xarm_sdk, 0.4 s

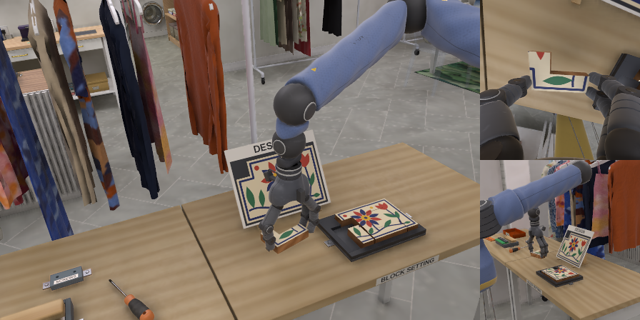R 661 54 89, 1 1 -100, -13 -99 -1, 101, tips 0 -63 177, 15 61 178, -15 61 178. Base. Camera 103 671 764, 67 -57 -48, -67 -73 -8
arm.set_servo_cartesian([661.2, 53.9, 88.6, -179.5, -0.6, -7.6])
arm.set_gripper_position(565)
arm.move_thumb(0.0, -63.2, 176.6)
arm.move_index(15.2, 60.6, 177.9)
arm.move_middle(-15.2, 60.6, 177.9)
base.move(0.0, 0.0, 0.0)

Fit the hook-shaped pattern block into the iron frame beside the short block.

arm.set_servo_cartesian([632.7, -7.4, 88.6, -179.8, -0.3, -49.9])
arm.set_gripper_position(482)
arm.move_thumb(0.0, -51.4, 176.7)
arm.move_index(15.2, 51.1, 178.0)
arm.move_middle(-15.2, 51.0, 178.0)
